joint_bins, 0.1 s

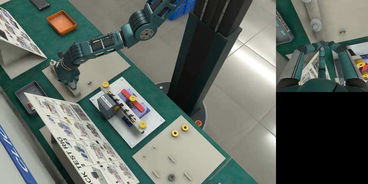R joints 23 30 50 -20 -44 -149, 548 -229 79, 0 0 -100, -71 70 0, 9, tips 0 -12 153, 11 6 153, -11 6 153. Torso joints 838. Base. Camera 732 405 1051, -35 -37 -86, -76 65 3

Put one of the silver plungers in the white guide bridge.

128 128 128 128 128 128 0 128 131 126 125 125 125 131 125 125 128 128 128 128
